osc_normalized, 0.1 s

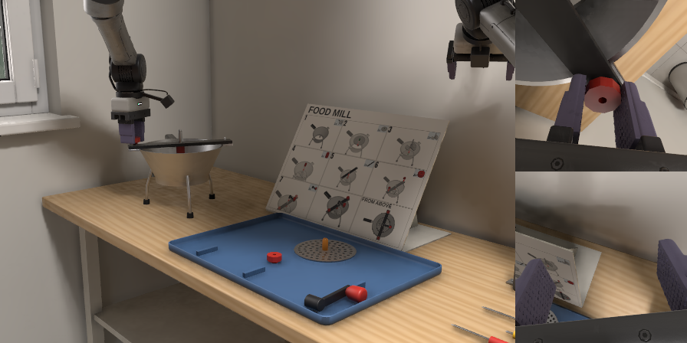R 385 -132 377, 72 -1 -70, -1 -100 0, 94. L 375 683 191, -1 0 -100, -100 4 1, 29. Base. Camera -881 -168 447, 90 37 -23, 37 -93 0

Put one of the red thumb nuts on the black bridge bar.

[0.000, 0.000, 0.000, 0.000, 0.000, 0.000, -1.00, 0.005, 0.000, 0.000, 0.000, 0.000, -0.220, 1.00, 0.000, 0.000, 0.000]
